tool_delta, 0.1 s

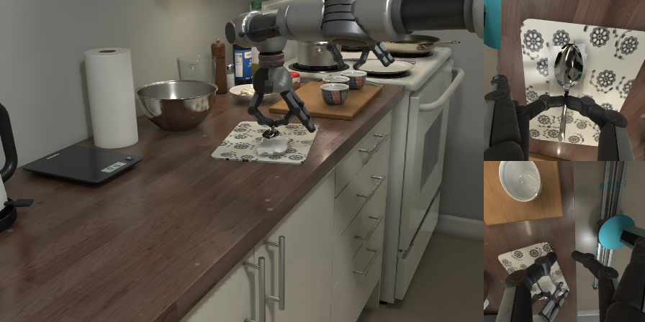R 270 294 1517, 0 100 -1, 89 0 -46, 23, tips 0 -21 145, 23 102 129, 0 19 146, -23 102 129. L 69 411 1351, 4 100 -1, -97 5 22, 0, tips 0 11 129, 23 -90 139, 0 -6 131, -23 -83 143. Base. Camera 465, -1 35 94, 100 2 0

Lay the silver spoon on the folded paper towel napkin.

R499500500500500500501t500501500i500500500m500500500r500500500 L495500506499500500500t500497498i500499499m500505497r500500500 B500500500
